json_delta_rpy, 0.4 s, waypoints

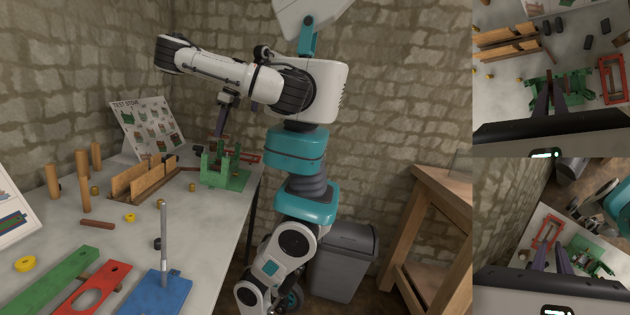R 320 -266 273, 0 0 -100, -55 83 0, 20. L 352 24 195, 21 4 -98, 16 -99 -1, 11. Base. Camera -88 821 430, 38 -86 -34, -90 -43 10

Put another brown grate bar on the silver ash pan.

{"right": {"position": {"x": 0.1, "y": 0.4, "z": -0.2}, "rotation": {"roll": 0.1, "pitch": 0.0, "yaw": 0.0}}, "left": {"position": {"x": -17.6, "y": -25.2, "z": -70.4}, "rotation": {"roll": -0.5, "pitch": -0.1, "yaw": 2.5}, "grip": 0.00}, "base": {"forward": 0.0, "left": 0.1, "turn_left": 0.0}}
